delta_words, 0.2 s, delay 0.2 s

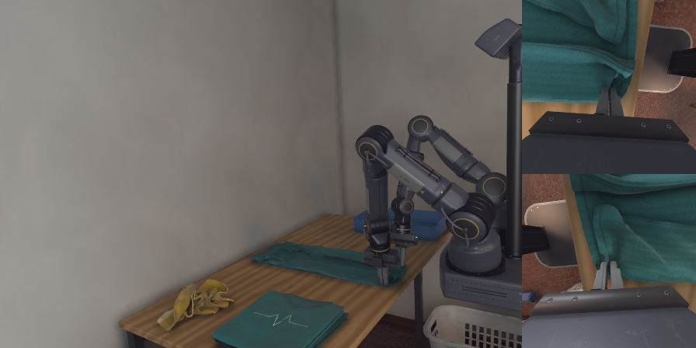R 503 625 1538, -10 99 -13, -80 0 60, 6. L 392 625 1385, 11 98 14, 80 0 -60, 2. Base. Camera 1404, -1 15 99, 100 8 0

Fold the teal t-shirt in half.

R right 29 up 17 near 19 tipnear 1 ccw 1 close 5 L right 24 up 17 near 21 close 2
